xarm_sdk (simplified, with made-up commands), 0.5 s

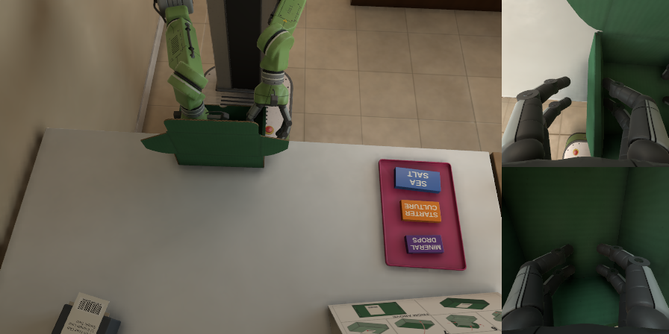R 575 -60 881, 13 1 -99, 99 6 13, 34, tips 19 -25 147, 18 25 147, -18 25 147, -18 -25 147. L 542 134 909, 61 -1 -79, 6 -100 6, 46, tips 18 31 146, 18 -30 146, -18 -30 146, -18 36 147. Base. Camera 1129 147 1932, -43 -5 -90, -9 100 -1
right.set_servo_cartesian([575.0, -59.7, 880.8, 172.3, -0.1, 93.4])
right.set_gripper_position(228)
right.move_thumb(18.5, -24.8, 146.6)
right.move_index(18.4, 25.0, 146.6)
right.move_middle(-18.4, 25.1, 146.7)
right.move_ring(-18.4, -25.0, 146.6)
left.set_servo_cartesian([541.5, 133.6, 909.0, 175.5, -37.6, 6.3])
left.set_gripper_position(308)
left.move_thumb(18.5, 31.5, 146.4)
left.move_index(18.4, -30.3, 146.5)
left.move_middle(-18.4, -30.4, 146.4)
left.move_ring(-18.4, 36.5, 147.4)
base.move(0.0, 0.0, 0.0)

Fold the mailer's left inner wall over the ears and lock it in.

right.set_servo_cartesian([574.2, -61.1, 872.1, 172.1, -0.1, 93.2])
right.set_gripper_position(254)
right.move_thumb(17.5, -28.8, 147.5)
right.move_index(18.4, 25.3, 146.7)
right.move_middle(-18.4, 25.6, 146.5)
right.move_ring(-18.4, -30.2, 148.3)
left.set_servo_cartesian([538.6, 141.2, 902.6, 174.9, -38.1, 6.4])
left.set_gripper_position(130)
left.move_thumb(18.7, 18.7, 143.6)
left.move_index(18.4, -12.0, 142.4)
left.move_middle(-18.4, -12.0, 142.3)
left.move_ring(-18.4, 14.5, 142.2)
